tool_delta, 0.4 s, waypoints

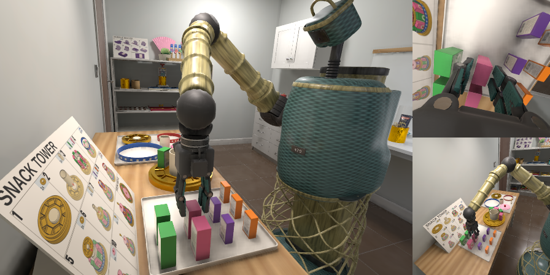R -18 310 476, 0 100 0, 95 0 33, 44. Camera 400, 1 29 96, 100 -5 0

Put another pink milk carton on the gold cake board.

R500500509500500500501
